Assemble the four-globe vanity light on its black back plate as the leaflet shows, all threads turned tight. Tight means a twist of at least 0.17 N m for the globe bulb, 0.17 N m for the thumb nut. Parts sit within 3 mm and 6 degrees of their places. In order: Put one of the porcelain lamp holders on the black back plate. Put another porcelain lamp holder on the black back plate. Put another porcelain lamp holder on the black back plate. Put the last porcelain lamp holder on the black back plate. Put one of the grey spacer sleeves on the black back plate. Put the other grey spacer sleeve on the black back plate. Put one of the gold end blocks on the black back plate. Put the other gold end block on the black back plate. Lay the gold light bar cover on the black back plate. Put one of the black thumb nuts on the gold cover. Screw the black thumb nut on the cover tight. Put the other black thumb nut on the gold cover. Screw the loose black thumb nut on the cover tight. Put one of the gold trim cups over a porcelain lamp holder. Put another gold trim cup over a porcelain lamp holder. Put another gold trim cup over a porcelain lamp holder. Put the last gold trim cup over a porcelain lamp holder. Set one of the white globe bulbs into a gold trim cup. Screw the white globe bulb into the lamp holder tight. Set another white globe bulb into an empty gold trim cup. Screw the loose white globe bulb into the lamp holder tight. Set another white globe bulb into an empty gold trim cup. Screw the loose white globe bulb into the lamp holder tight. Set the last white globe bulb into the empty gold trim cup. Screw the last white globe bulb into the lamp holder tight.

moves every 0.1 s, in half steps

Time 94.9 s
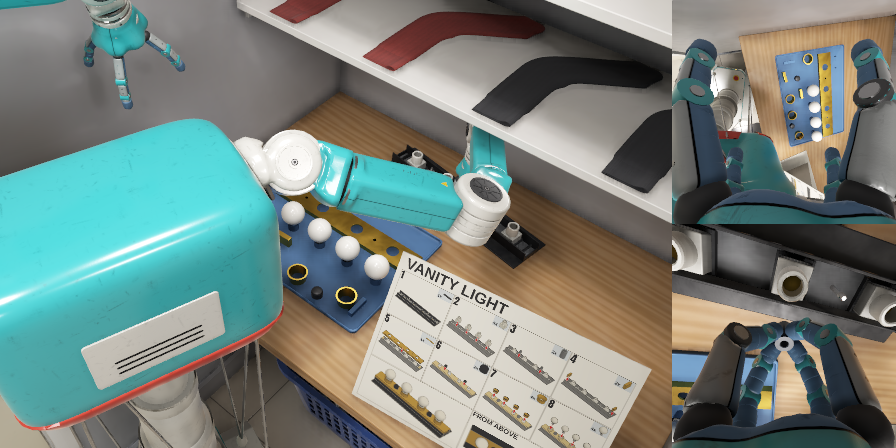C547 R579770519500600504516504401010t500489623i511500623m500512623r488500623e561704447 L423663484500593536504464593126t500573623i573500623m500427623r427500623e366605421

R573494487497534502500
R565494489497532499500
R548494492497524499500
R530496492498514501500
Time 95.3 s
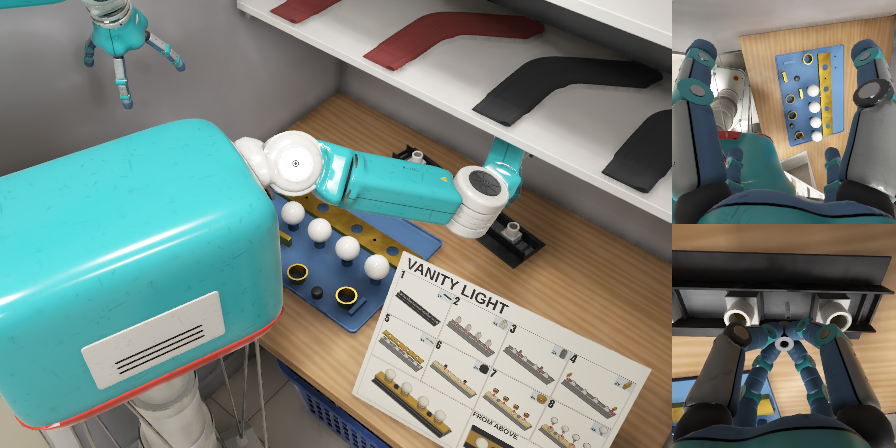C547 R591770517500600502495502400010t500489623i511500623m500512623r488500623e561703451 L423663484500593536504464593126t500573623i573500623m500427623r427500623e366605421

hold
R503498501m499483490
R500498500499500498500
R500498500
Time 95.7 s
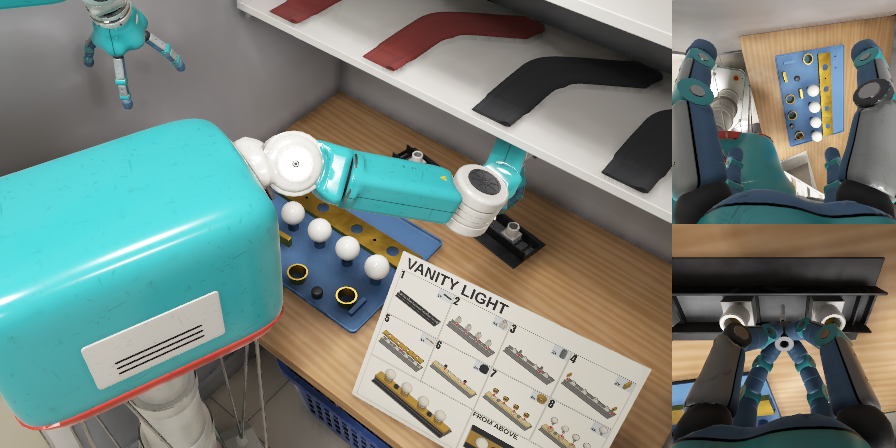C547 R592770517500600501494501400010t500489623i511500623m500512623r488500623e561703451 L423663484500593536504464593126t500573623i573500623m500427623r427500623e366605421

hold
hold
R500502500501500502500
R499508503
R499510503
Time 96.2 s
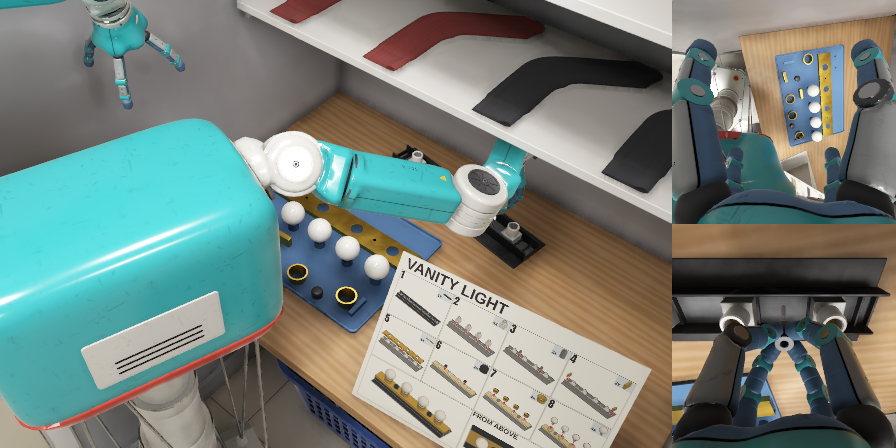C547 R592771518499600502494502400010t500489623i511500623m500512623r488500623e560704452 L423663484500593536504464593126t500573623i573500623m500427623r427500623e366605421

R500508500
R499508498
R499510498
R500510500
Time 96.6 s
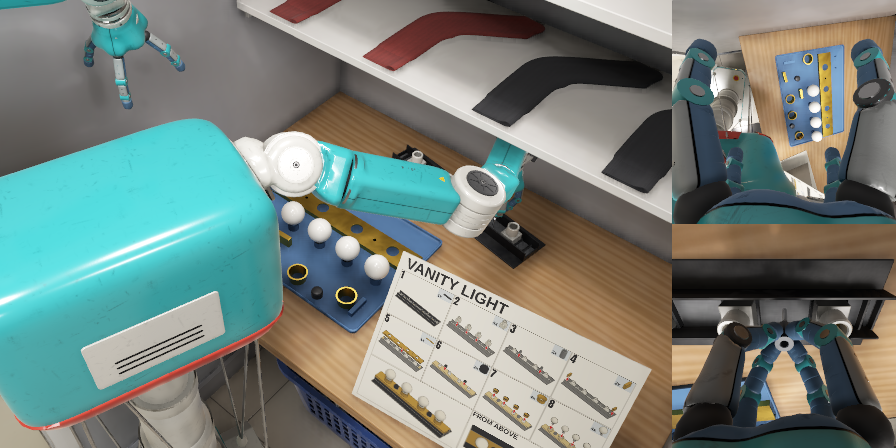C547 R592773518499600502494502400010t500489623i511500623m500512623r488500623e560705453 L423663484500593536504464593126t500573623i573500623m500427623r427500623e366605421

R502510499
R502508499
R500508500
R500508500
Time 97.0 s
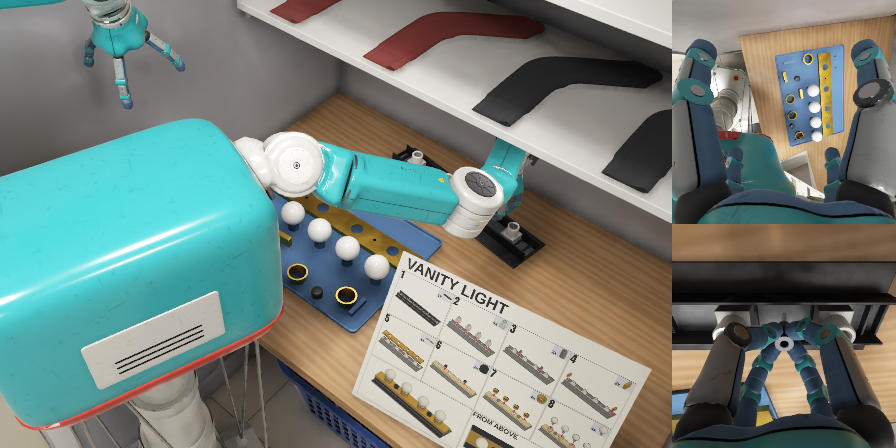C547 R592775518499600502494502400010t500489623i511500623m500512623r488500623e559707453 L423663484500593536504464593126t500573623i573500623m500427623r427500623e366605421

R499510498
R499510498
R500508500
R500508500
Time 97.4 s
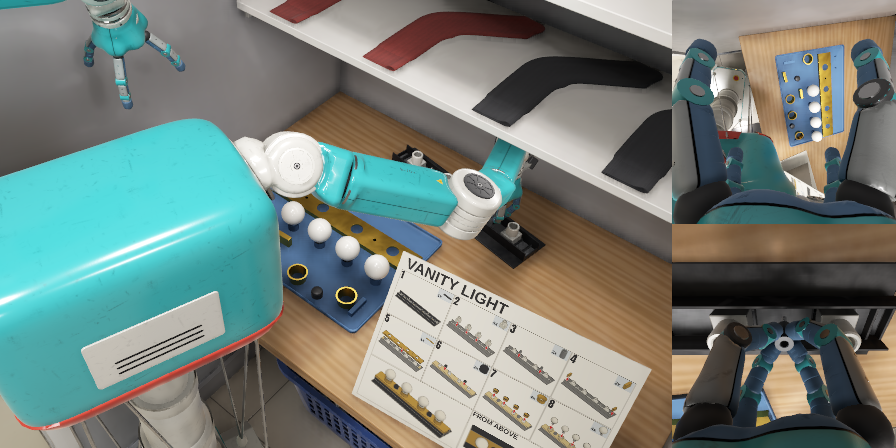C547 R592778518499600502494502400010t500489623i511500623m500512623r488500623e559708454 L423663484500593536504464593126t500573623i573500623m500427623r427500623e366605421

R500508500
R500508500
R500510500
R500510500
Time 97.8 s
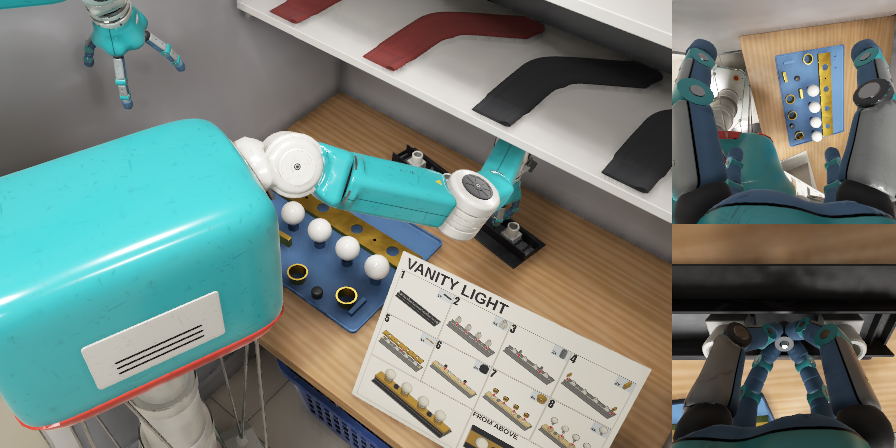C547 R592780518499600502494502400010t500489623i511500623m500512623r488500623e558709454 L423663484500593536504464593126t500573623i573500623m500427623r427500623e366605421

R500508500
R499508498i484499491m499483490r515499492
R499508498
hold
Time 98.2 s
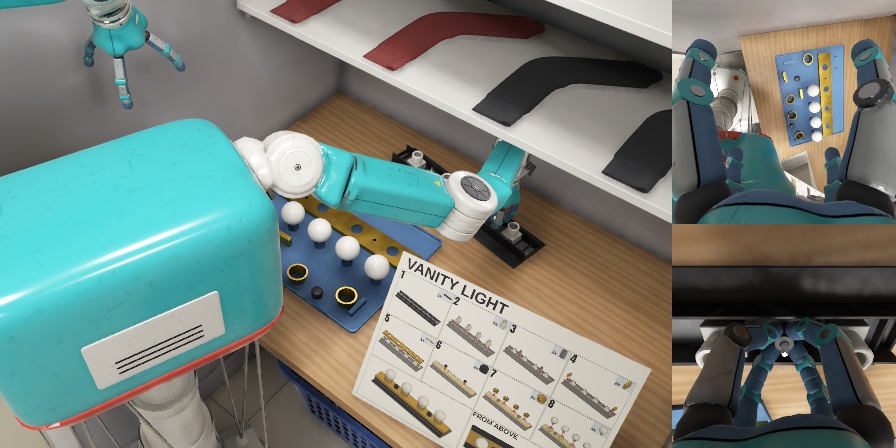C547 R592782518499600502494502400010t500489623i511500623m500512623r488500623e558710455 L423663484500593536504464593126t500573623i573500623m500427623r427500623e366605421

hold
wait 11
Rt500506497i492499496m499491495r508499496
Rt500501500i499500500m500499500r501500500
Rt500498500i501500500m500501500r498500500
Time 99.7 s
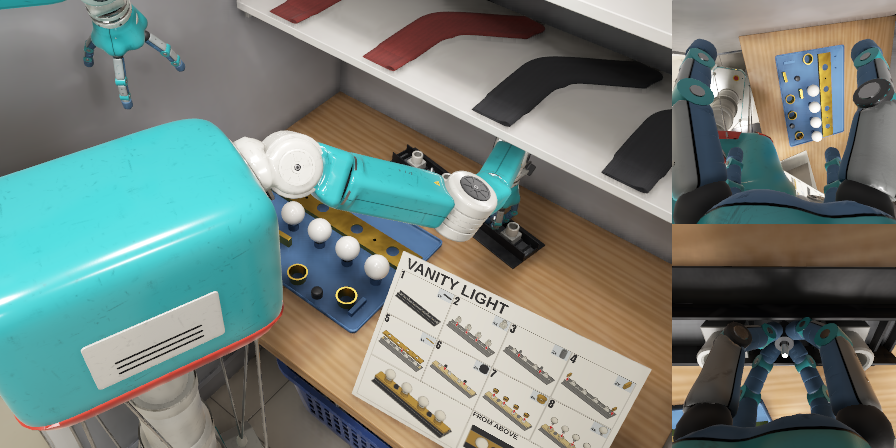C547 R592782518499600502494502400011t500489623i512500623m500513623r487500623e558710455 L422663484500593536504464593126t500573623i573500623m500427623r427500623e366605421

Rt500497500i503500500m500503500r497500500
R502502499t500497499i503500499r497500499
Rm500503500r497500500
hold
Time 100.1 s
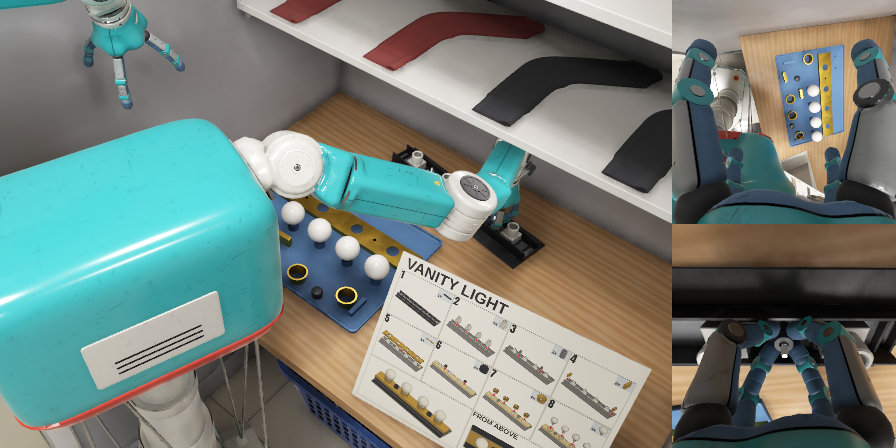C547 R592782518499600502494502400016t500485623i512500622m500514623r486500622e558710455 L422663484500593536504464593126t500573623i573500623m500427623r427500623e366605421

Ri504500501r497500501
R500494500m500503500
R498478501i505500502r496500501
R490460508500496500500
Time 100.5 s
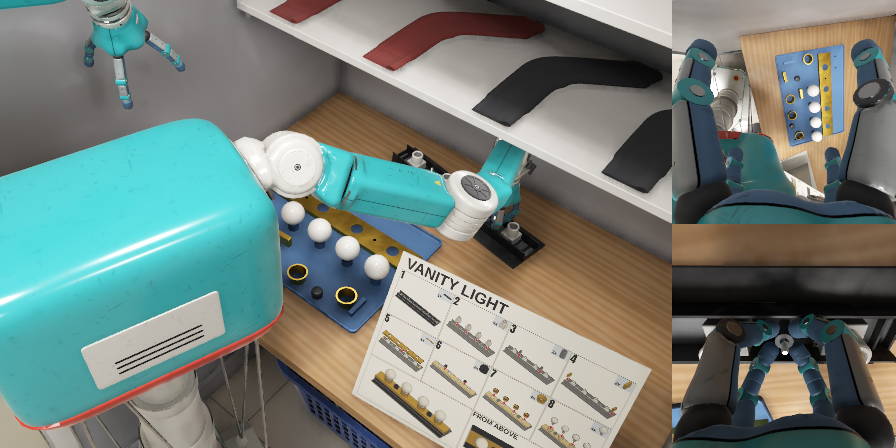C547 R592781518499600502494502400018t500485623i515500623m500517623r483500623e558710454 L423663484500593536504464593126t500573623i573500623m500427623r427500623e366605421

R478444519501490502500t500499500i501500500m500500501r501500500e512466493
R458446535502482503500e508474502
R434462550502474503500r502500500e502488512
R418480559505468504500t500499501m500499500e498500522
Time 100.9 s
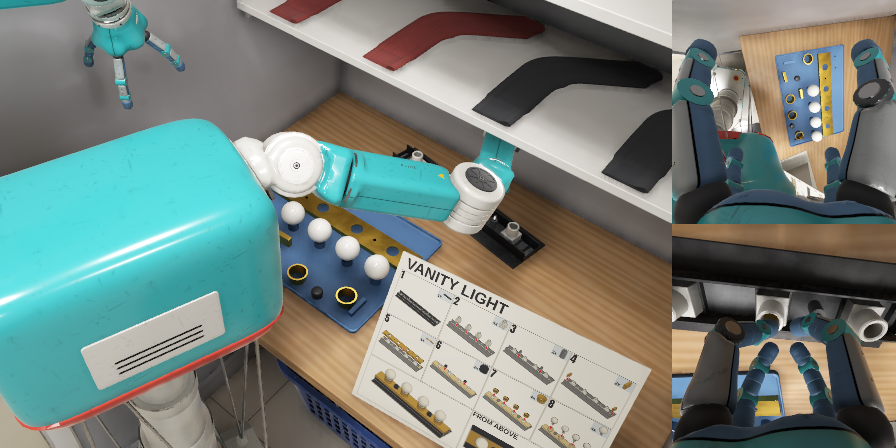C547 R583771525498600502507503400019t500484623i516500623m500517624r484500623e560705455 L423663484500593536504464593126t500573623i573500623m500427623r427500623e366605421

R411492558505464504500
R407496554505464504500
R401498548505464504500
R398498538505464504500
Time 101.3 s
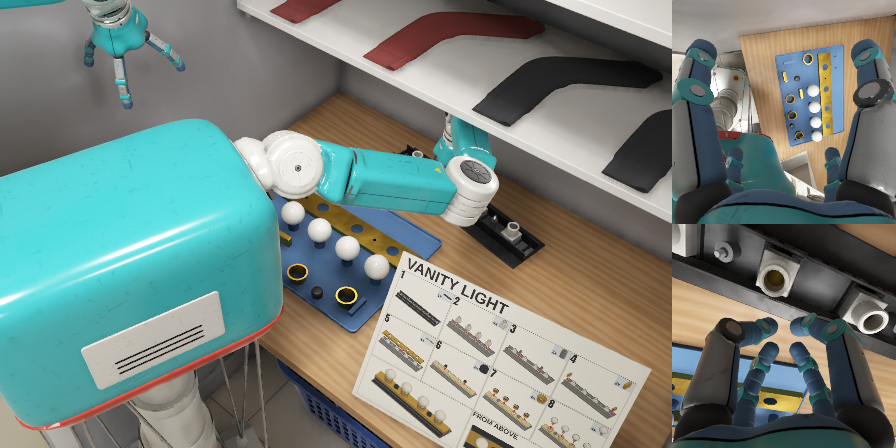C547 R562770536494600505533507406020t500483623i516500623m500517623r484500623e558707461 L423663484500593536504464593126t500573623i573500623m500427623r427500623e366605421

R395498526505464502500
R394498515505464502500
R391500510504464500500
R393498505503464498500e494502522
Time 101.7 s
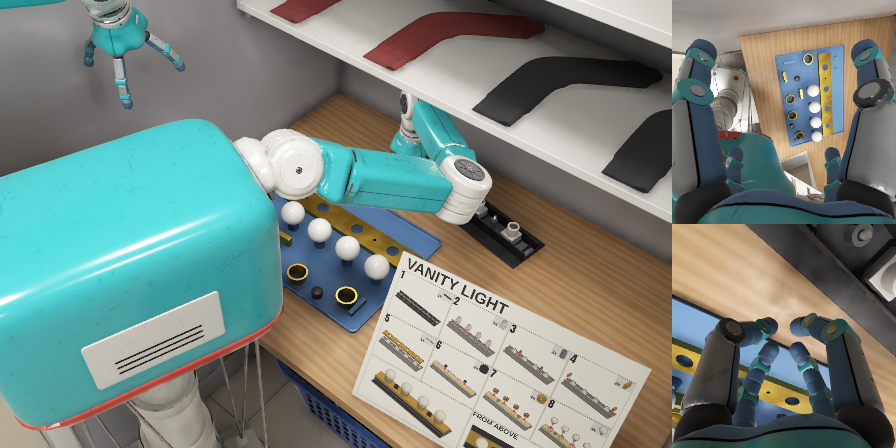C547 R538770540492599507558510419020t500483623i516500623m500517623r484500623e556709464 L423663484500593536504464593126t500573623i573500623m500427623r427500623e366605421

R392496503503464498500
R389498502503464498500
R388498505503464496500
R390496504500464496500
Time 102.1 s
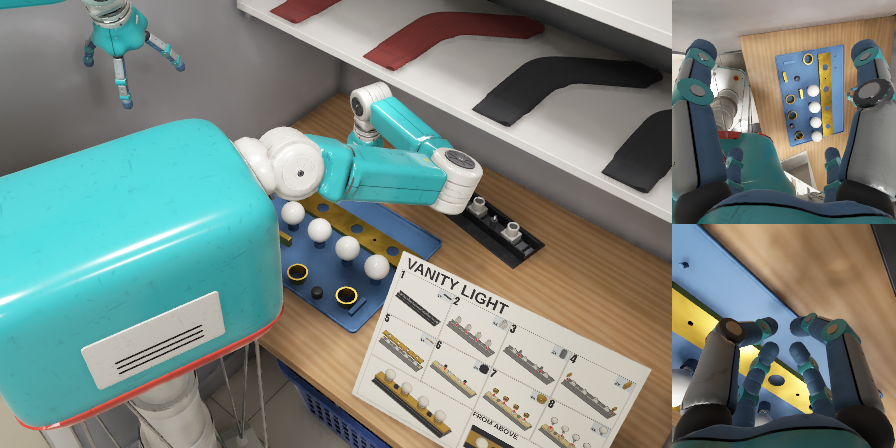C547 R514769540494600507578509438020t500483623i516500623m500517623r484500623e553711472 L423663484499593536504464593126t500573623i573500623m500427623r427500623e366605421

R389496502500464496500
R391496497500464496500
R392496487500464496500
R393496472498464497500
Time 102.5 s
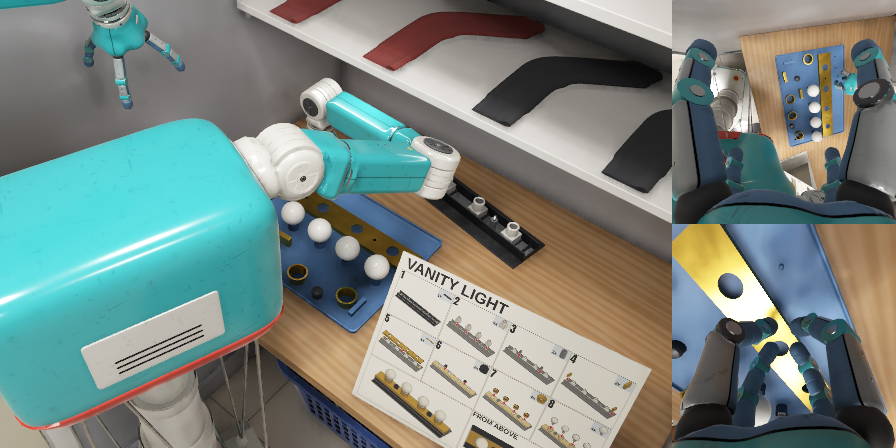C547 R491769539496600506592505462020t500483623i516500623m500517623r484500623e546715485 L422663484500593536504464593126t500573623i573500623m500427623r427500623e366605421

R399496458498462497500
R407496444498464497500
R414496431496464497500
R420494421496464497500
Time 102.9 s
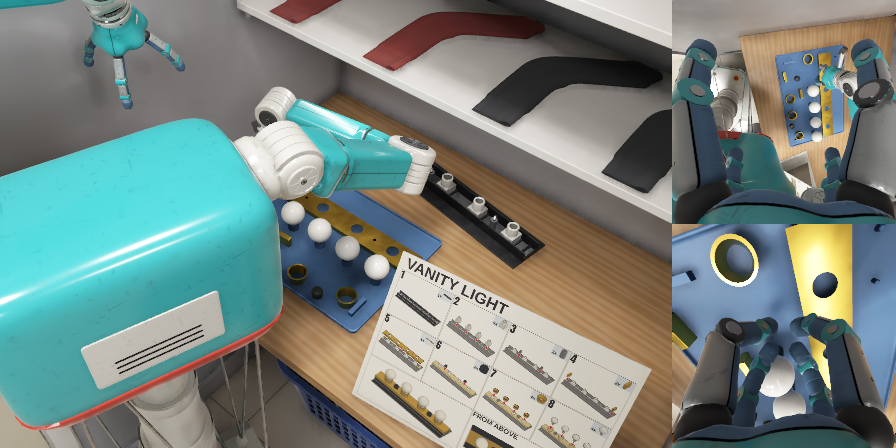C547 R470769527499600503599502489020t500483623i516500623m500517623r484500623e536722492 L422663484500593536504464593126t500573623i573500623m500427623r427500623e366605421

R427494417497464499500
R433496416496464500500e461526517
R441500418496466500500
R453504432497474499500
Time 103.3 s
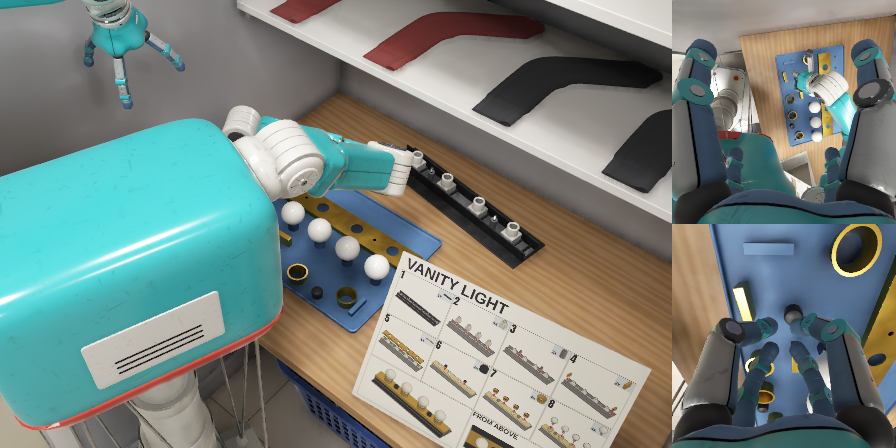C547 R456768509499600501599501516020t500483623i516500623m500517623r484500623e527728496 L422663484500593536504464593126t500573623i573500623m500427623r427500623e366605421

R469506453497482499500
R484506475497490499500
R494502490
hold
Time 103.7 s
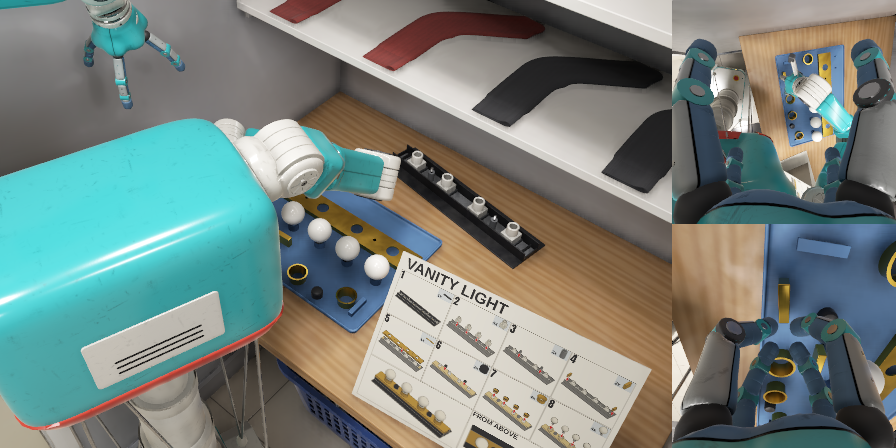C547 R451770502500600500597500525020t500483623i516500623m500517623r484500623e523731496 L423663484500593536504464593126t500573623i573500623m500427623r427500623e366605421

hold
R498508501t500493500i507500500m500507500r492500500
R495522503
R490534506
